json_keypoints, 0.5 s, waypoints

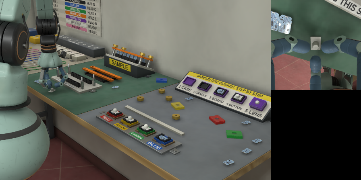R 246 284 817, -1 -1 -100, -10 -99 1, 20, tips 0 -18 132, 15 9 133, -16 9 133. Base. Camera -369 -965 1327, 60 71 -36, 76 -65 0
{"arm": {"points": [246.4, 284.4, 937.4, 247.8, 303.8, 817.3, 243.8, 263.8, 817.6], "thumb": [0.0, -18.4, 132.3], "index": [15.3, 9.2, 133.0], "middle": [-15.8, 8.7, 132.5]}, "base": [0.0, 0.0, 0.000]}

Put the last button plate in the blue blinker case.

{"arm": {"points": [246.5, 284.2, 926.0, 247.6, 298.5, 806.0, 244.2, 269.3, 806.0], "thumb": [0.0, -13.4, 132.3], "index": [10.3, 6.2, 132.0], "middle": [-11.7, 6.7, 132.5]}, "base": [-0.3, -0.3, 0.000]}
